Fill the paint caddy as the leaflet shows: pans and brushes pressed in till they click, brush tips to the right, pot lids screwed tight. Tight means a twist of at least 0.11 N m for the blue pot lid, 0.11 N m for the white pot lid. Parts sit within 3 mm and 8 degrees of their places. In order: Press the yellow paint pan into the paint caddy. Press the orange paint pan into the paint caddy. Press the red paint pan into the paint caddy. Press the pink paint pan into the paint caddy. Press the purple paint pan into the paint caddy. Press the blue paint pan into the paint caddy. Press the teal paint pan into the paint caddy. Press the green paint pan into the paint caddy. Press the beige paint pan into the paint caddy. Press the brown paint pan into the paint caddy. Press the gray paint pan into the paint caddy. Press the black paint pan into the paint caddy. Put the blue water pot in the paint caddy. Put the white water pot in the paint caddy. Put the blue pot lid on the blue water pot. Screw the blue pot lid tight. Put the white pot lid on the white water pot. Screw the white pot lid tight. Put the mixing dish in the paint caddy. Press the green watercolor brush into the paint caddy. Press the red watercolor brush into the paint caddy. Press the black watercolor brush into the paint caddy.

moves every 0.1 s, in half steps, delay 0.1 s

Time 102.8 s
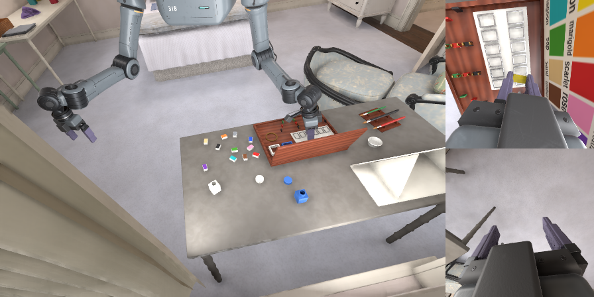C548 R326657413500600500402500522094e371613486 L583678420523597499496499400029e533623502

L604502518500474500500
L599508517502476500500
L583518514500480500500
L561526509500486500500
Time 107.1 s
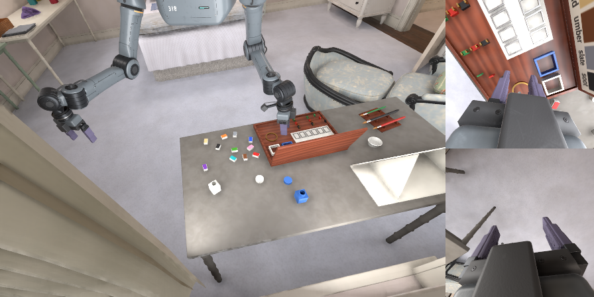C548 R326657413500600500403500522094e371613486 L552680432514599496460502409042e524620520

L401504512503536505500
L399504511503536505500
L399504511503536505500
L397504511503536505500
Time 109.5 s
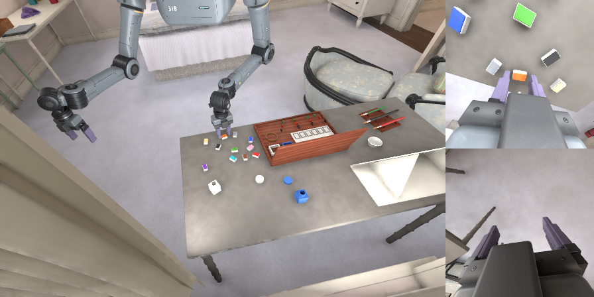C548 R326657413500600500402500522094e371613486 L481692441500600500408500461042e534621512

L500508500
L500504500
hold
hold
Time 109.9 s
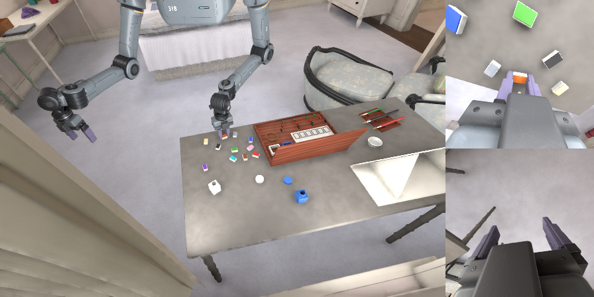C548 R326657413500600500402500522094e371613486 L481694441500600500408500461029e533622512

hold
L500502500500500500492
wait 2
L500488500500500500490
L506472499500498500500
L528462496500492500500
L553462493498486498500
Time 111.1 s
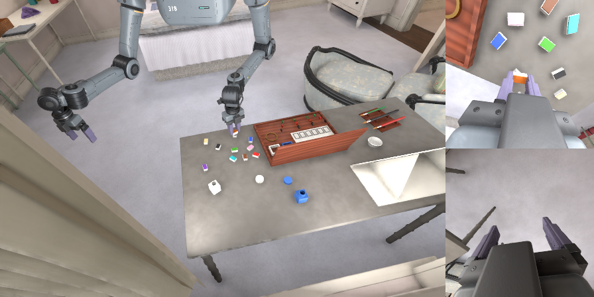C548 R326657413500600500402500522094e371613486 L497684438502600499414501448029e536619519

L601492485500466498500
L601494485500464498500
L601496485500464498500
L599496486500464498500
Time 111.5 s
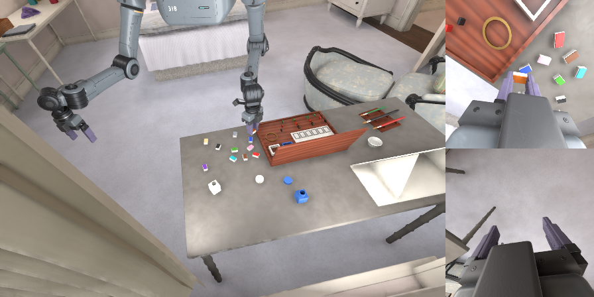C548 R326657413500600500403500522094e371613486 L520682435502600500431502428029e527618524

L597494486501464496500
L595492486501464496500
L597492484498464498500
L595492486500464498500
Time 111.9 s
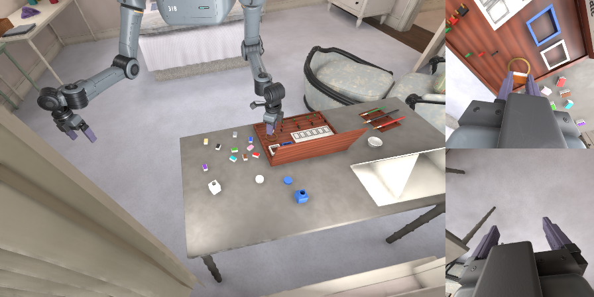C548 R326657413500600500403500522094e371613486 L541680432504600502453503412029e520621519

L595492487500464498500
L599492484500464498500
L599494484500464498500
L601496485500466498500
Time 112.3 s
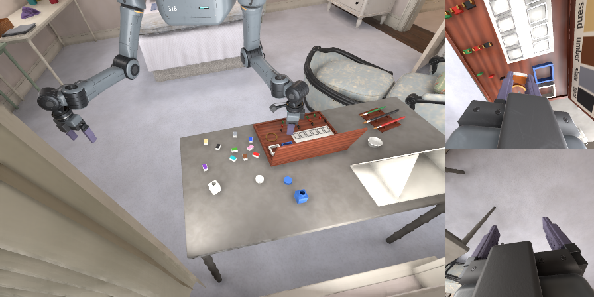C548 R326657413500600500402500522094e371613486 L563679429503600503479503402029e521624507

L601500487500468498500
L601504485500468498500
L599506484498472500500
L596510484495474503500
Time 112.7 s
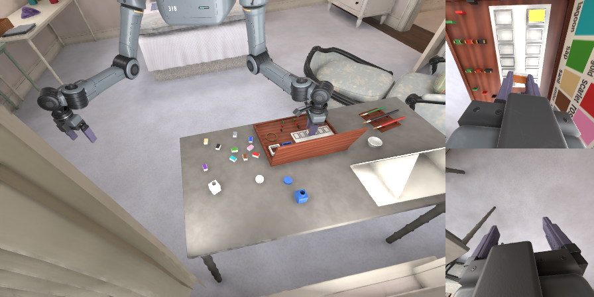C548 R326657413500600500402500522094e371613486 L585679426503600504505504400029e528625494

L579518486495480503500
L557524490496486501500
L529528496496492501500
L509526498498498500500
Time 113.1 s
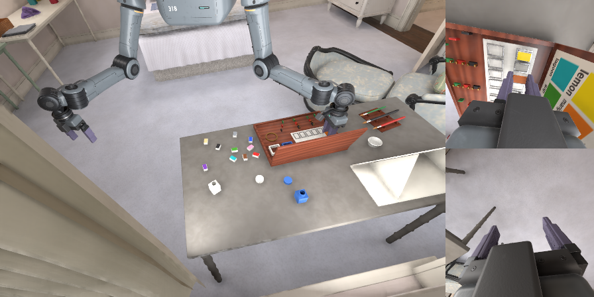C548 R326657413500600500402500522094e371613486 L603683423500600501520501402029e534623479

L500514500
L500504500
hold
hold
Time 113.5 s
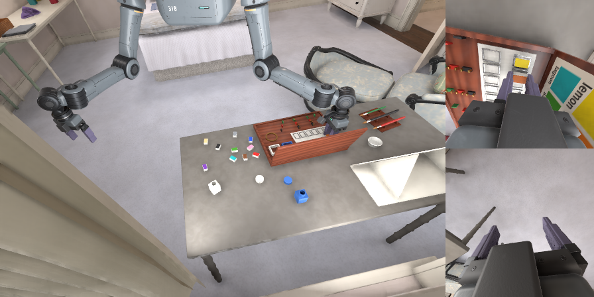C548 R326657413500600500402500522094e371613486 L604686423500600500521500402029e534623477

L500504500
L500510502
L500512502
L500512500
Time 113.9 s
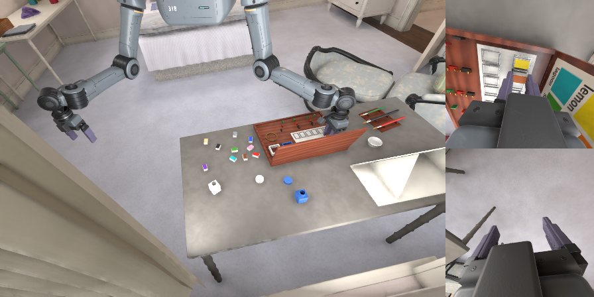C548 R326657413500600500402500522094e371613486 L604687423500600500521500402029e534623477

L500512498
L500512498
L500510500
hold
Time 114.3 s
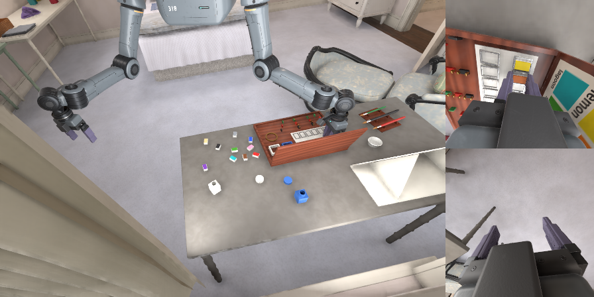C548 R326657413500600500402500522094e371613486 L604689423500600500521500402029e534622476

hold
L500506500
L500502500500500500514
L500502500500500500509
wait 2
L500498498
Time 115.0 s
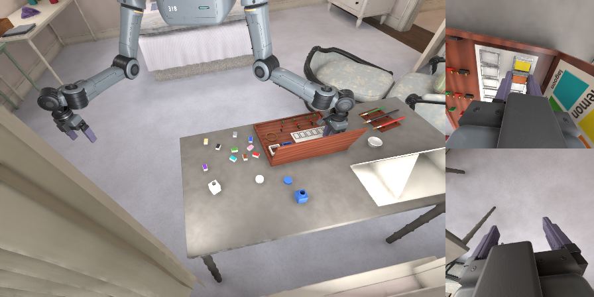C548 R326657413500600500402500522094e371613486 L604689423500600500521500402033e534623476

L500486500
L496472499
L474466497500494500500
L447468491500486500504
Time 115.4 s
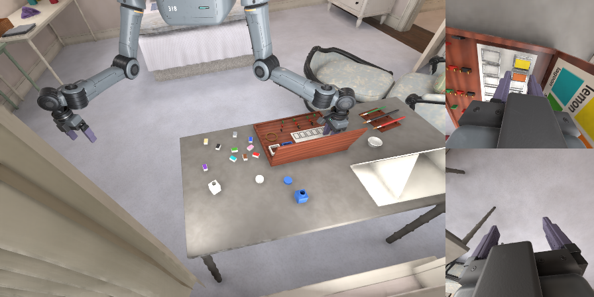C548 R326657413500600500402500522094e371613486 L604686423500600500521500402038e534623477

L419478487500480498500
L403486483500474498500
L397492482500470500500
L398494480500466502500
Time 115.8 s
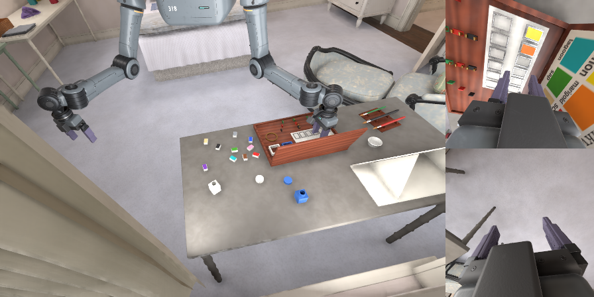C548 R326657413500600500403500522094e371613486 L588681420502600500536500407042e529624486

L398498478498464502500
L398500480498464502500
L397502482500464502500
L400504481500464500500
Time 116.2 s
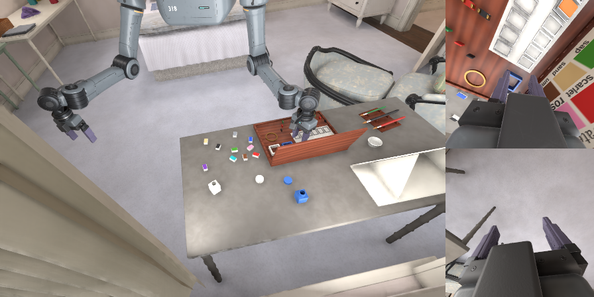C548 R326657413500600500402500522094e371613486 L565680416501600499559499419042e527625493

L398508480500464500500
L397510482500466502500
L397510482502468502500
L403508483502470502500
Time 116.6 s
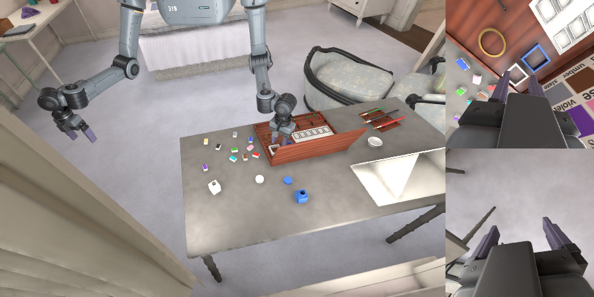C548 R326657413500600500402500522094e371613486 L542681412501600500579499438042e528625493

L415506486500476502500
L428506491500484502500
L448504493500490502500
L468504495
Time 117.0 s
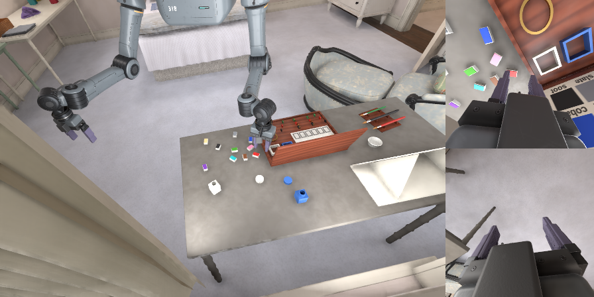C548 R326657413500600500402500522094e371613486 L523683409500600500589500454042e527625489

L486502499500498500500
hold
hold
hold
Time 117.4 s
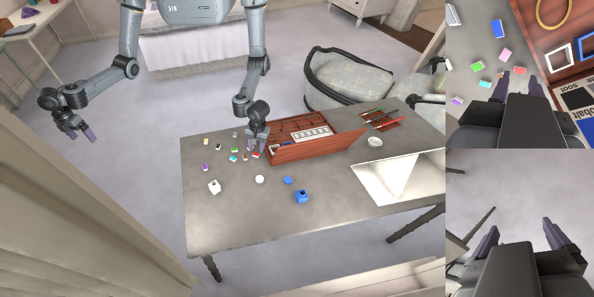C548 R326657413500600500402500522094e371613486 L519684408500600500590500456042e526625488

L500518498
L500536498
L498540500
L500536500
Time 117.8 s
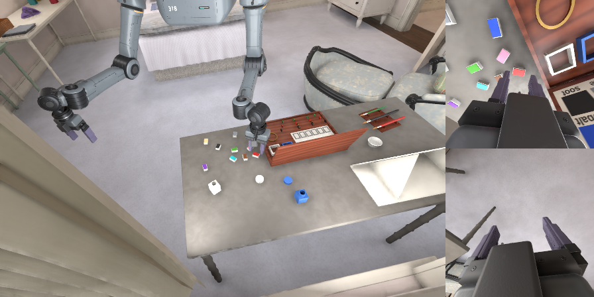C548 R326657413500600500402500522094e371613486 L519687408500600500590500456042e520625488

L502526500e468498507
L500516500500502500482
L502508502
L500504500
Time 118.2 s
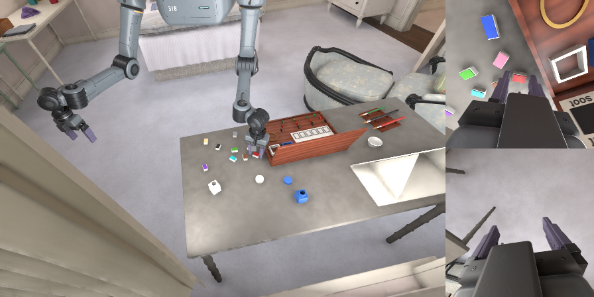C548 R326657413500600500402500522094e371613486 L519694408500600501590500456042e512625489

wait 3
L500500500500500500492
hold
hold
L500486500500498500490
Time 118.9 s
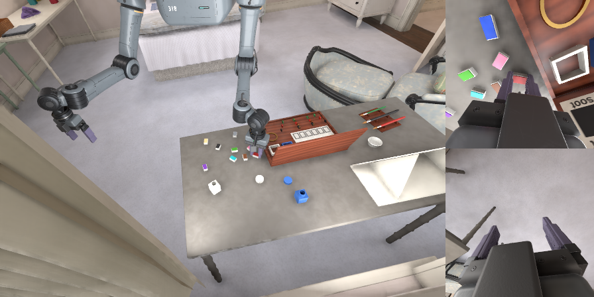C548 R326657413500600500402500522094e371613486 L519694408500600500590500456029e511625489

L504472501500500500500
L528464504500508498500
L553462509500514498500
L577464514500522500500
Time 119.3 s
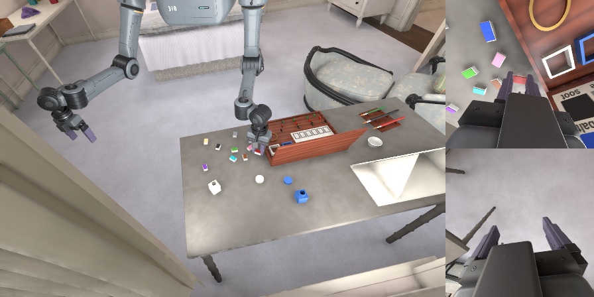C548 R326657413500600500403500522094e371613486 L523688409501600500588499452029e519625490

L590472517500528500500
L599478517500532500500
L599482515500534500500
L597484515500536498500
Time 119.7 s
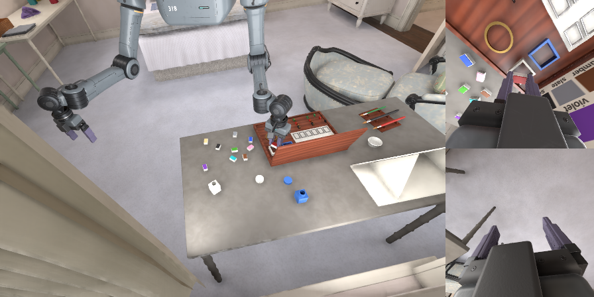C548 R326657413500600500403500522094e371613486 L543682412500600500575500434029e526625494

L595488516500536498500
L595490516500536500500
L595492516502536500500
L597496515502536498500
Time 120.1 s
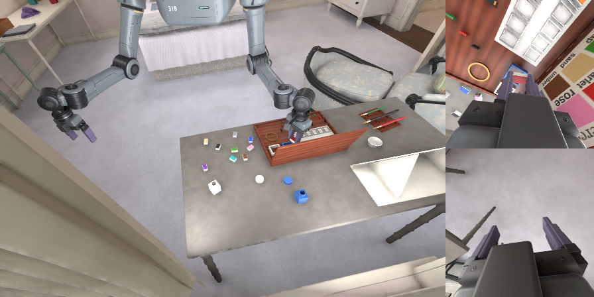C548 R326657413500600500402500522094e371613486 L564679416500600500554500416029e526625494

L601500515500534498500
L599504517500532500500
L592510518500528500500
L577520514500522500500
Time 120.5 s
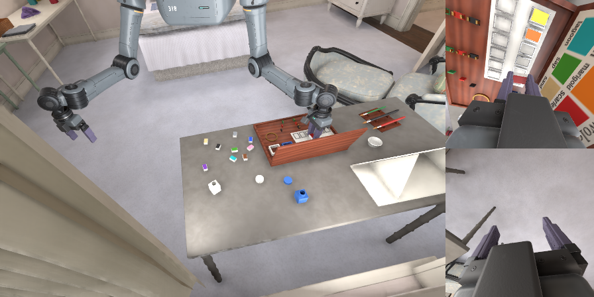C548 R326657413500600500402500522094e371613486 L586679420500600501531500405029e529625487

L557528510500516500500
L530528504
L510522500
L500514500
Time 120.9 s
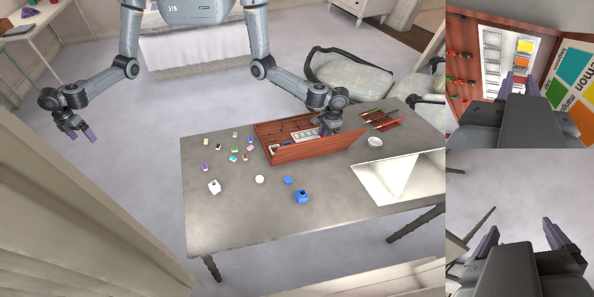C548 R326657413500600500402500522094e371613486 L597685421500600500522500402029e531624481

hold
hold
hold
L502504500
L502510500
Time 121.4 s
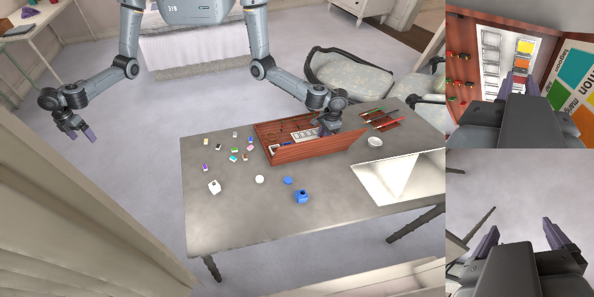C548 R326657413500600500402500522094e371613486 L597686421500600500522500402029e530624480

L500512500
L500512500
L500512500
L500512500
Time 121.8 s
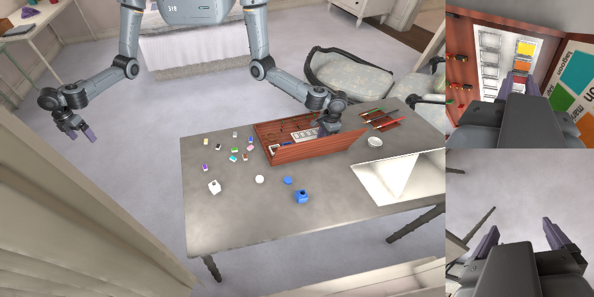C548 R326657413500600500402500522094e371613486 L597689422500600500522500402029e530624479

L500510500
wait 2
L500506500
L500502500498500500515
L500502500498500500509
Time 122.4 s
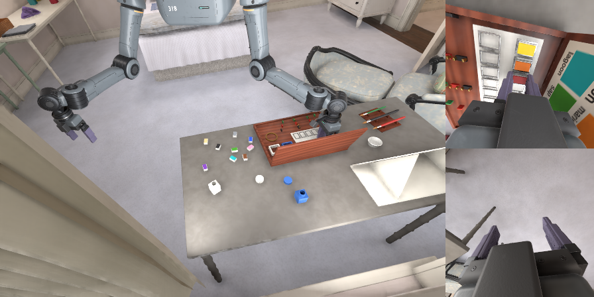C548 R326657413500600500403500522094e371613486 L597689422500600500522500402029e530624479

hold
L500502500500500500500
hold
hold
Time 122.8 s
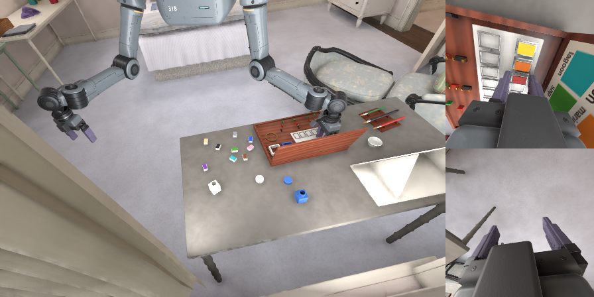C548 R326657413500600500402500522094e371613486 L597689422500600500522500402043e530624479

L500498500
L500486500
L496472499500502500500
L478464499500508500500
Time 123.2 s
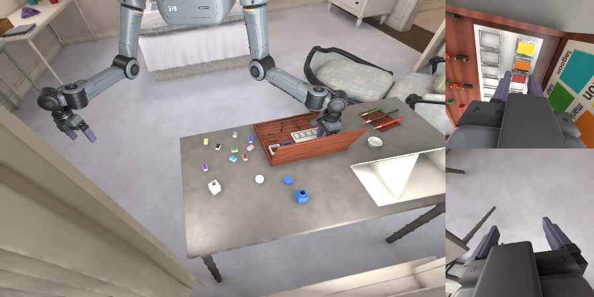C548 R326657413500600500403500522094e371613486 L597687422500600500521500402038e530624479

L453464500500514500504
L426474501500524500500
L408484501500532498500
L404492500500534500500
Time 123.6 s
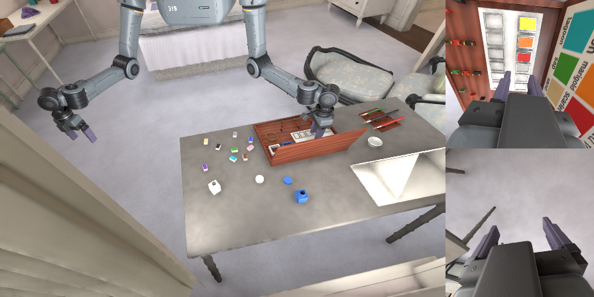C548 R326657413500600500403500522094e371613486 L584680421501600500507500400038e527625487

L410498499500534500500
L417500497500536500500
L418502499500536500500
L418504499500536502500
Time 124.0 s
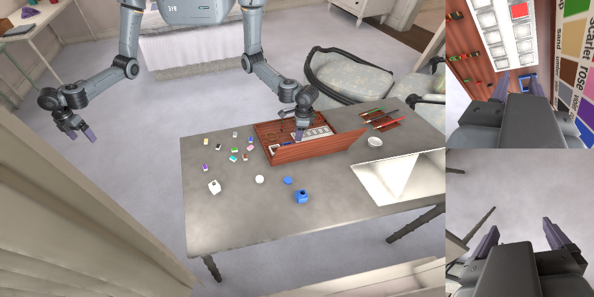C548 R326657413500600500402500522094e371613486 L565680421502600499480500402042e521625498

L421504497500536502500
L421506495500536500500
L421508497502536500500
L418508499502534500500
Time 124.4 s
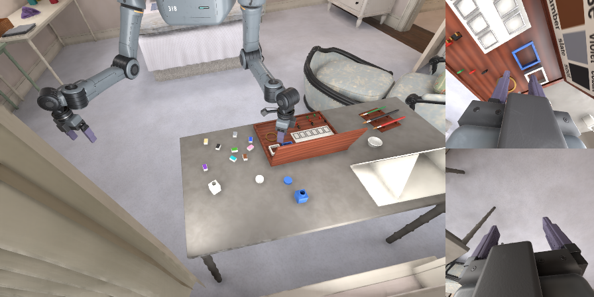C548 R326657413500600500402500522094e371613486 L547681421502600499454500411042e519624506

L415506498500534502500
L411506497500534502500
L407508496502534502500
L418506499502528502500
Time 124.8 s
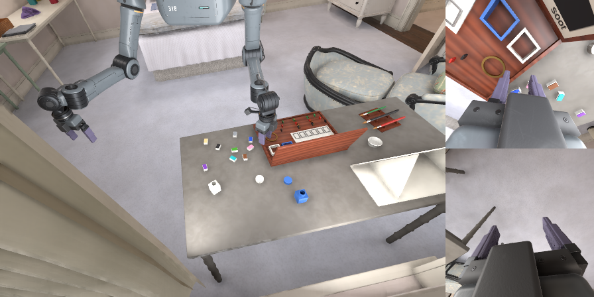C548 R326657413500600500403500522094e371613486 L527682420501600500432500426042e521623510

L433504500500520502500
L453504500500512502500
L471504500500506500500
L486502497500502500500
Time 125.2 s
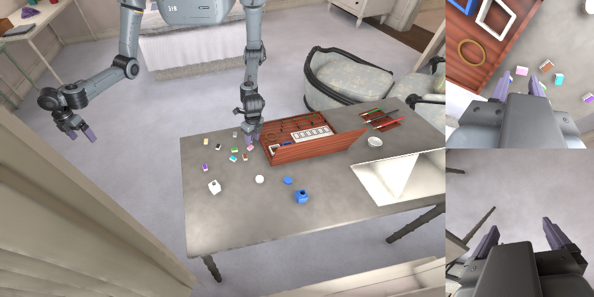C548 R326657413500600500402500522094e371613486 L514683420500600500423500436042e523623510

L496500499
hold
hold
L500518500
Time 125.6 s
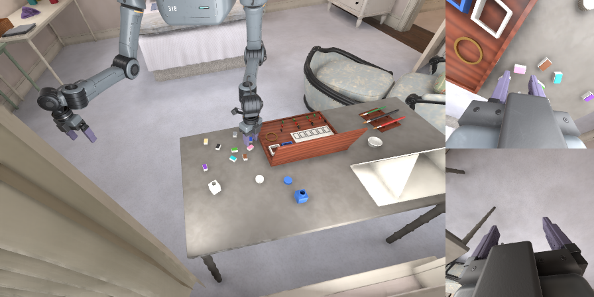C548 R326657413500600500402500522094e371613486 L513683420500600500423500437042e524623509

L500536498
L500540498
L500534500
L500526500
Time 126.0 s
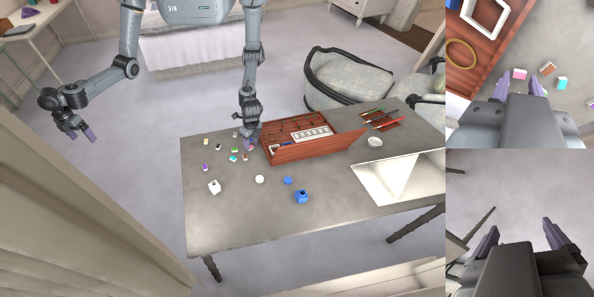C548 R326657413500600500403500522094e371613486 L513691420500600500423500437042e521623509

L500516500500500500481
L500508498
L500504500
hold
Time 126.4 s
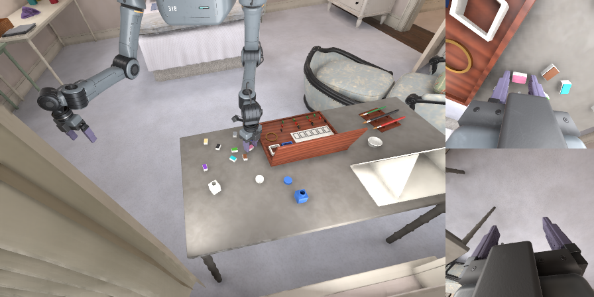C548 R326657413500600500402500522094e371613486 L513694420500600500423500437042e520624508

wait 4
L500500500500500500492
hold
hold
L500486500500500500490
